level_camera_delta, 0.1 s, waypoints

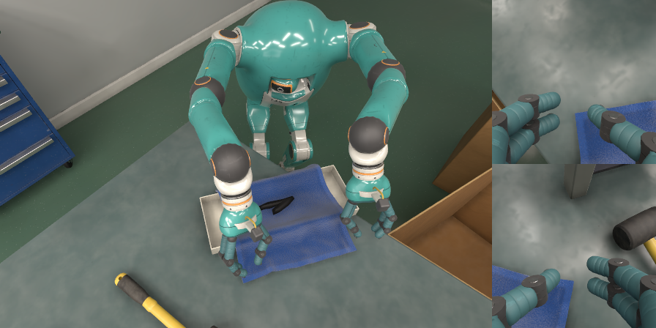R 2 636 213, 14 85 -51, -87 -14 -48, 25, tips 0 -22 145, 12 20 146, -12 20 146. L 273 638 288, 16 87 -46, -99 15 -7, 25, tips 0 22 146, 12 -21 146, -12 -21 146. Camera 773, -1 80 60, 100 1 0

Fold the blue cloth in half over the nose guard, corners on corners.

R500517500500500500499t500500500i500500500m500500500 L501516499500501500501t500500500i500500500m500501500
